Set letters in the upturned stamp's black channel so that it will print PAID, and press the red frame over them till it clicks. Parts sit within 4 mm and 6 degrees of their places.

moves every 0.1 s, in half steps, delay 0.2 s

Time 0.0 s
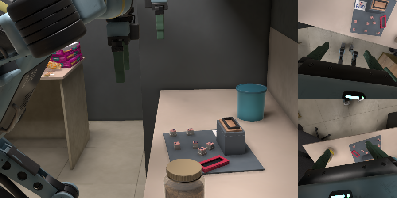C518 R481558473500600500505500600110e459514400 L507545543499600499496499400110e477502614

hold
R500506500
R500516500
R500520500
R500516500
R500510500
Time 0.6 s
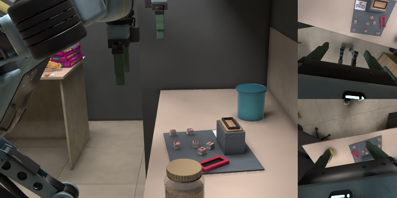C518 R481561473500600500505500600110e459516400 L507545543499600499496499400110e477502614

hold
hold
hold
B501498505
B504493517
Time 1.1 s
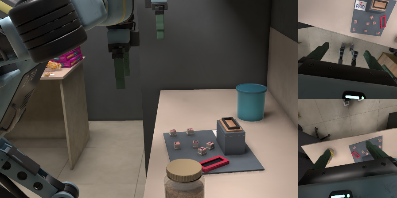C518 R481562473500600500505500600110e459516400 L507545543499600499496499400110e477502614

B509487533
B514482548
B517477559
B519474567
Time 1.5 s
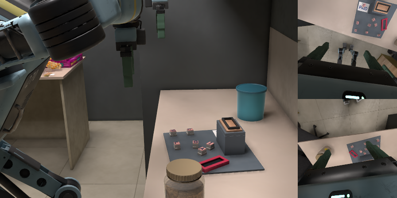C518 R488562477500600500496500600110e473516402 L508545549499600499505499400110e472502617

B520473570
B519475568
B517477562
B514481551
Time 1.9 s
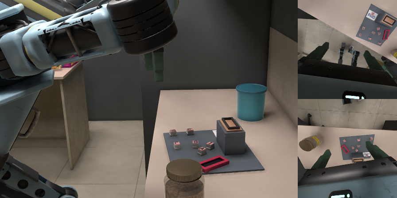C518 R503562487500600500476500597110e504516411 L508545562500600499525499403110e459502621

B511485539
B506491523
hold
hold
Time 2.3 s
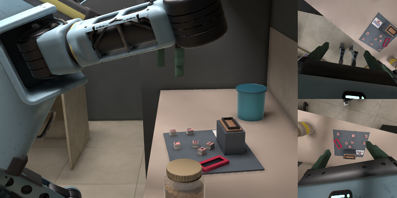C518 R512562495499600500464500593110e521516420 L507545570499600499537499407110e451502623

hold
hold
hold
hold
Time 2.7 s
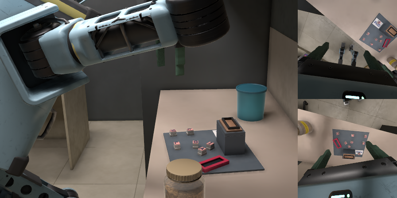C518 R511562495500600500464500593110e521516420 L507545570500600499537499407110e451502623

hold
R506506506500498500460
R518516514500496500460
R534528526500494500460
R548540539500492500460
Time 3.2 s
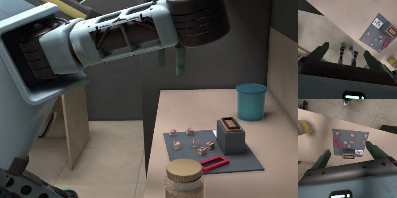C518 R512563496500600500463500593100e521517421 L507545570500600499537499407110e451502623

R567556554500490500460
R580566564500486500465e520528561
R587572569501484498500
R588574571501484498500
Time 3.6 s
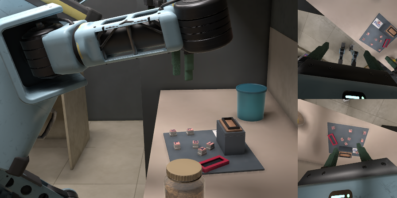C518 R522571504499600500458500591050e524522427 L507545570500600499537499407110e451502622

R587574569501484498500
R583574567501486498500
R574574558501488498500
R558574547501490498500
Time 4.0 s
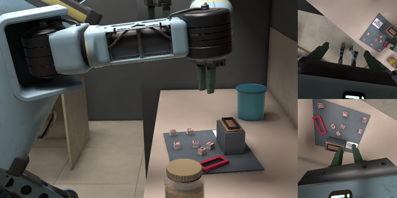C518 R543589520499600499447500585029e528532447 L507545570500600499537499407110e451502622

R540572532501492496500
R525570521
R513560511
R505548504
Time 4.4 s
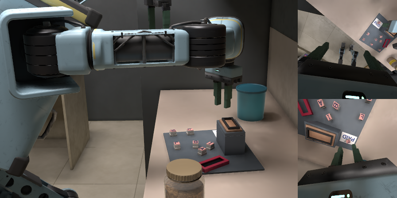C518 R554605529500600499441500581029e528540458 L507545570500600499537499407110e451502622

R500532500
R500520500
R500512500
hold
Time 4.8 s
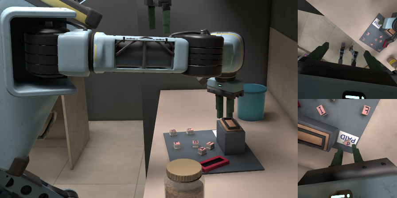C518 R555614529500600500441500581029e527544459 L507545570500600499537499407110e451502622

hold
R500500500
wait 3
R500504500
R498510499
R498518499e499502502
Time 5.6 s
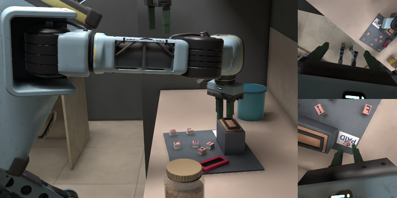C518 R555615530500600500441500581029e527545459 L507545570500600499537499407110e451502623

R498522499
R500524500
R500524500
R500520500
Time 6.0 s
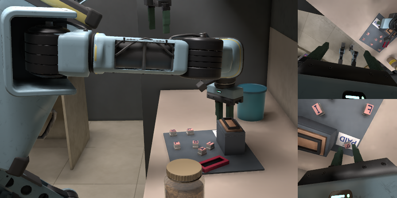C518 R554619529500600500441500581029e527546460 L507545570500600499537499407110e451502623

R500512500500500500471
R500506500
hold
hold
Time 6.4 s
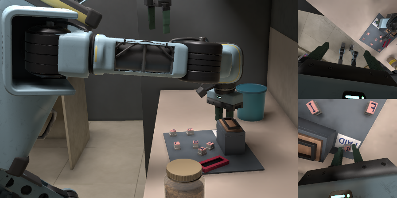C518 R554623529500600500441500581019e527548461 L507545570500600499537499407110e451502622

R500500500
R500490500
R500476500
R499452496500508500500
R499434491499518502500
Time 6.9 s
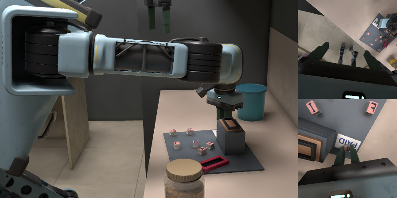C518 R554621529500600500441500581017e527547460 L507545570500600499537499407110e451502622

R501422484502534501500
R500422475500550500500
R500436462499570502500
R500456456499584502500
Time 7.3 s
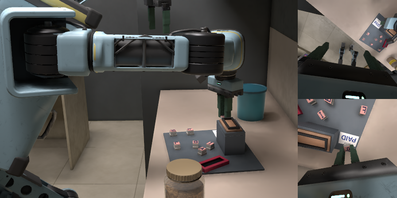C518 R554607527500600500457500590017e528539454 L507545570500600499537499407110e451502623

R500478454502592501500
R502492454502596501500e500488456
R503500453500596500500
R503500453500596500500
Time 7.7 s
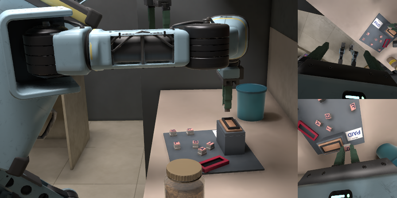C518 R554599517500600500519500598017e528535444 L507545570500600499537499407110e451502623

R501500452500596500500
R501500452500594500500
R502502456500586500500
R502502461500578500500
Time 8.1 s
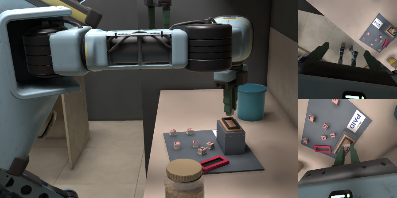C518 R555599507500600500579500562017e527535435 L507545570500600499537499407110e451502623

R501502471500562500500
R501504477500546500500
R500508487500526500500
R500512494
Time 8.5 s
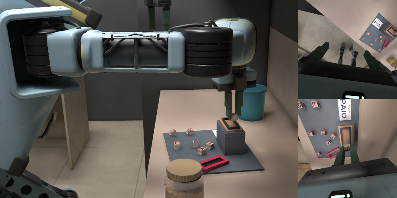C518 R555599500500600500599500514017e526536429 L507545570500600499537499407110e451502623

R500510500500502500500
R500506500
hold
R500502500
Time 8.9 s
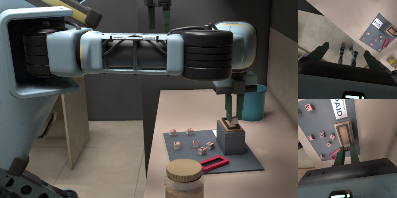C518 R555601498500600500600500506017e526537428 L507545570500600499537499407110e451502623

hold
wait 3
R497500501
R497502501500502500500e500494500
R498504499
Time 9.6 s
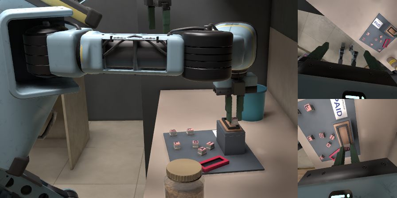C518 R555601498500600500600500506017e526537428 L507545570500600499537499407110e451502622

R498506499
R498510499
R500510500
R500510500
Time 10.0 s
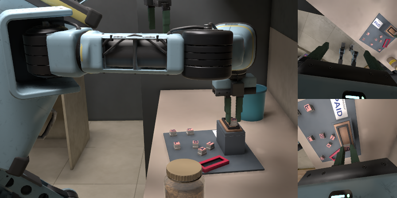C518 R554602498500600500600500505017e526536428 L507545570500600499537499407110e451502623

R500508500
R500504500500500500511
hold
hold
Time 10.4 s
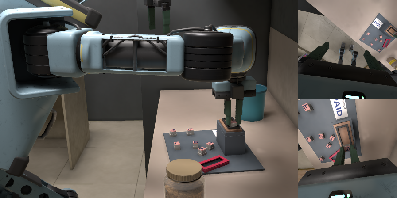C518 R554604498500600500600500505018e526537428 L507545570500600499537499407110e451502622

hold
R500500500
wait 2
R500490500
R500478500
R500472500
R498474499500498500500
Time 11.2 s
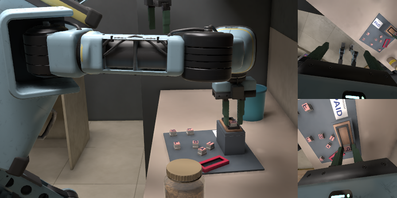C518 R554603498500600500600500505028e526537428 L507545570500600499537499407110e451502623

R488482498500490500500
R473494498500480500500
R455504496499466502500
R441514493499454502500
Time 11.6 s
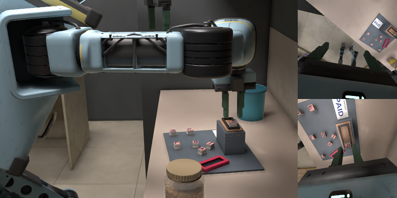C518 R553598498500600500600500508028e525535427 L507545570500600499537499407110e451502623

R434532491500448500500
R434552491500446500500e494516481
R441566493499454502500e496524492
R457568496499468502500e498528499
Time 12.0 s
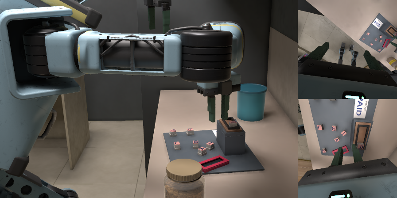C518 R540603497500600500590500543028e524538422 L507545570500600499537499407110e451502623

R475554498500482500500e499522502
R490534499500492500500
R498516499
R500506500
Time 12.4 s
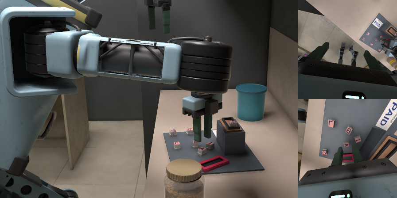C518 R532615496500600500579500561028e524542422 L507546570499600499537499407110e451502623

R500502500500500500500
R500502500
hold
hold
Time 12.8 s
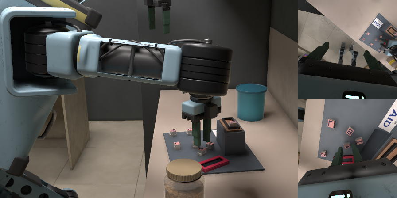C518 R532617496500600500579500562028e524543422 L507545570500600499537499407110e451502623

hold
R500504500
R498510499
R498520499500498500500
R497524501
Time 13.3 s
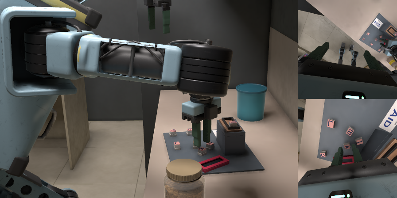C518 R531618496500600500579500562028e524543422 L507545570500600499537499407110e451502623

R499522502
R500514500500500500472
hold
R500502500
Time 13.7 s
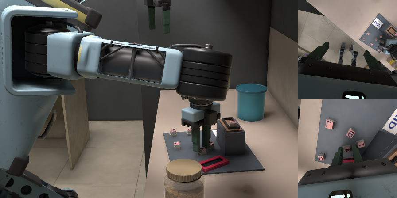C518 R531622496500600500578500562024e524545423 L507545570500600499537499407110e451502623

hold
R500500500
R500490500
R502476501500502500500
R508454503500508500500
